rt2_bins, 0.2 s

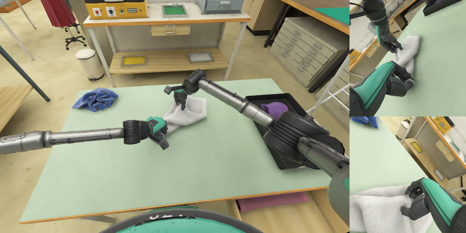R 592 -89 843, -12 -4 -99, 95 29 -13, 34, tips 15 23 124, 21 72 125, 4 71 125, -12 72 122, -28 74 109. L 440 16 820, 7 -5 -100, -83 55 -9, 0, tips 18 -45 122, 24 -57 125, 4 -53 124, -13 -50 122, -28 -52 109. Base. Head -6 49. Camera 98 -8 1379, 62 -7 -78, -10 -99 0

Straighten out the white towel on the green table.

0 129 128 128 128 124 128 186 128 128 128 128 128 128 128 127 128 128 127 128 128 127 128 128 128 128 128 128 128 255 128 128 128 128 128 128 128 128 128 128 128 128 128 128 128 128 128 128 128 128
